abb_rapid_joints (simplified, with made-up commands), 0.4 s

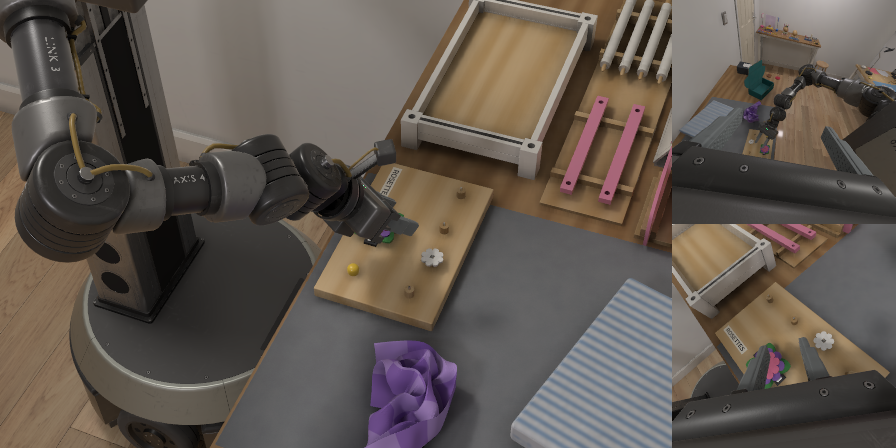R joints 64 55 -96 111 -25 -14 -110, 508 -206 873, 37 57 -74, 84 -54 0, 41. L joints 100 28 -47 105 -66 26 -81, 452 -2 1402, -4 -89 -45, -100 6 -2, 110. Torso joints 791. Camera 888 -1158 1994, -30 60 -74, 92 39 -5
T_ROB_R: MoveAbsJ [63.9,55.1,-95.7,110.6,-25.2,-13.5,-109.6], v10, fine, tool0;
T_ROB_R: g_MoveTo 41.4;
T_ROB_L: MoveAbsJ [100.1,27.5,-47.2,105.0,-65.8,25.9,-81.0], v10, fine, tool0;
T_ROB_L: g_MoveTo 110.0;
Set_torso [791.1];

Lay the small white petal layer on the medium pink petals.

T_ROB_R: MoveAbsJ [62.8,53.2,-93.4,107.4,-23.9,-21.6,-100.3], v150, fine, tool0;
